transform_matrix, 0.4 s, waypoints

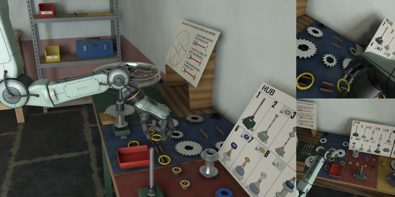R 585 -48 48, 1 -1 -100, 98 -21 1, 34, tips 20 29 148, 30 82 150, 8 81 150, -14 51 68. Base. Camera 402 -979 586, 15 91 -38, 99 -16 -1
matrix: 0.209 0.978 0.007 0.585 0.978 -0.209 -0.007 -0.048 -0.005 0.008 -1.000 0.048; gripper: 0.034; thumb: 0.020 0.029 0.148; index: 0.030 0.082 0.150; middle: 0.008 0.081 0.150; ring: -0.014 0.051 0.068
base: 0.000 0.000 0.000

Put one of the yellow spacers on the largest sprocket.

matrix: 0.217 0.976 0.006 0.581 0.976 -0.217 -0.006 -0.044 -0.005 0.007 -1.000 0.055; gripper: 0.019; thumb: 0.019 0.036 0.147; index: 0.030 0.080 0.149; middle: 0.008 0.078 0.149
